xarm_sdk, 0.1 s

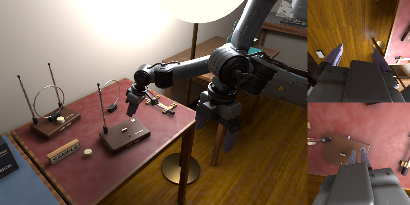R 492 -477 92, 21 -24 -95, -86 -51 -6, 17. L 462 -37 280, 0 0 -100, 0 -100 0, 94. Base. Camera 844 255 698, -45 -69 -56, -84 54 0
right.set_servo_cartesian([491.7, -477.2, 92.4, -176.4, -18.2, -60.4])
right.set_gripper_position(150)
left.set_servo_cartesian([461.8, -36.6, 280.0, 180.0, 0.0, 0.0])
left.set_gripper_position(850)
base.move(0.0, 0.0, 0.0)

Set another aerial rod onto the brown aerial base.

right.set_servo_cartesian([448.3, -488.8, 87.4, -176.5, -9.1, -63.4])
left.set_servo_cartesian([461.9, -36.8, 280.0, 180.0, 0.0, 0.0])
base.move(-0.2, -0.1, 0.0)
